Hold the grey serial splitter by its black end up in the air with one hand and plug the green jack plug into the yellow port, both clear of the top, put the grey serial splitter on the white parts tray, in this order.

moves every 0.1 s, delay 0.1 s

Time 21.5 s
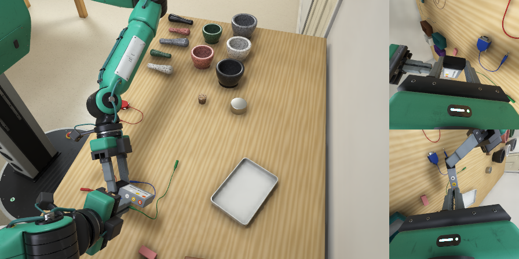C552 R462660318529573561532432566005e352622280 L452672333516558420531574560050e466617464

R501507510
R502506508
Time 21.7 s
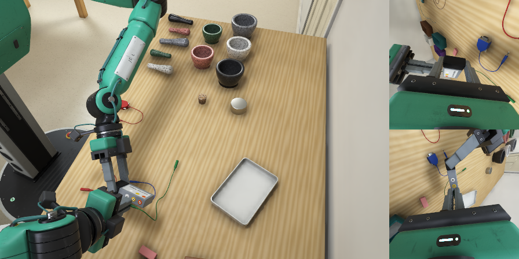C552 R462662320529573562532432565005e352623280 L452672333516558420531574560050e466617464

R501505506
R501504505
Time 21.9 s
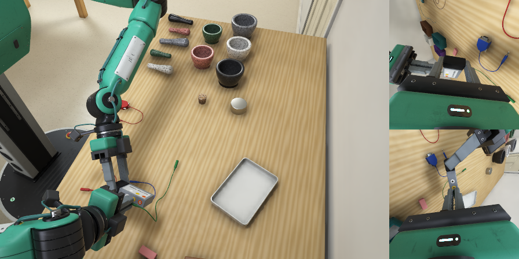C552 R463664322529573562532431565005e353624281 L452672333516558420531574560050e466617464

R501504506
R502505507
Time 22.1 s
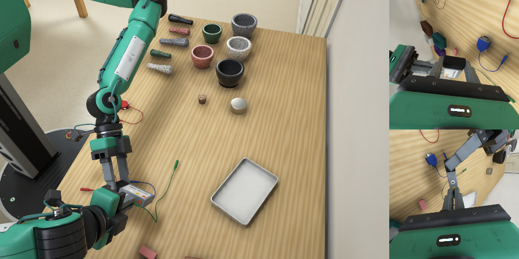C552 R463664322529573562532431565005e353625281 L452672333516558420530574560050e466617464

R503507508
R503508509
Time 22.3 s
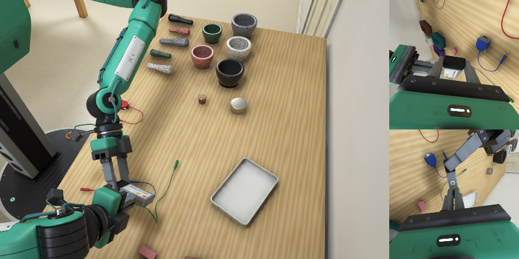C552 R464666323529573562532431565005e354625281 L452672333517559421529573561050e466617464

R503508509
R502508509
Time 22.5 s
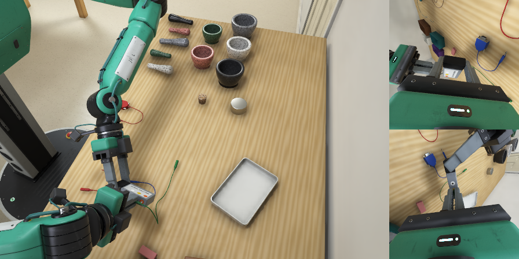C552 R464667324530573562532431565005e354626282 L452673333517560422528573562050e466617464

R501507508
R500505507500500500500
